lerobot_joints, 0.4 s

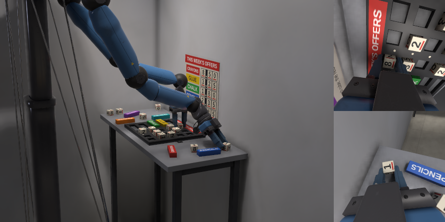R joints -2 21 48 -50 -58 88, 600 -343 23, 32 -63 -70, -89 -46 0, 29. L joints -26 33 43 0 -76 -64, 553 -13 31, 0 0 -100, -100 0 0, 39. Torso joints 841. Base. Camera -440 -1949 663, 42 87 -25, 90 -43 1
{"right_j1.pos": -1.7, "right_j2.pos": 21.2, "right_j3.pos": 47.6, "right_j4.pos": -49.5, "right_j5.pos": -57.6, "right_j6.pos": 88.2, "right_grip.pos": 31, "left_j1.pos": -25.8, "left_j2.pos": 32.6, "left_j3.pos": 43.2, "left_j4.pos": 0.1, "left_j5.pos": -75.7, "left_j6.pos": -64.2, "left_grip.pos": 42, "t1.pos": 840.7, "forward.pos": 0.0, "left.pos": 0.0, "turn_left.pos": 0.0}

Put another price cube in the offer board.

{"right_j1.pos": -2.1, "right_j2.pos": 17.6, "right_j3.pos": 59.8, "right_j4.pos": -45.7, "right_j5.pos": -63.5, "right_j6.pos": 81.1, "right_grip.pos": 26, "left_j1.pos": -25.0, "left_j2.pos": 28.4, "left_j3.pos": 56.2, "left_j4.pos": 0.1, "left_j5.pos": -84.6, "left_j6.pos": -64.3, "left_grip.pos": 42, "t1.pos": 840.7, "forward.pos": 0.0, "left.pos": 0.0, "turn_left.pos": 0.0}
